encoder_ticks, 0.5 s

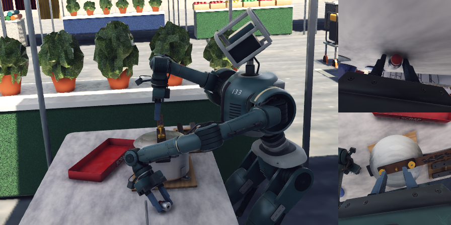R joints 114 18 -88 93 -73 100 94, 433 -35 264, 10 -5 -99, -32 -95 1, 42. L joints 86 17 -110 59 -96 110 -20, 509 254 16, -33 58 -74, -87 -49 0, 44. Torso joints 261. Base. Camera 888 1583 793, -28 -91 -30, -95 31 -5
3345,2257,1050,3102,1215,3183,3118,42,3028,2247,802,2719,957,3301,1823,44,261,0,0,2048

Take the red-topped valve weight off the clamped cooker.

3345,2257,1051,3102,1216,3183,3118,42,3028,2247,803,2719,956,3302,1824,0,260,0,0,2048
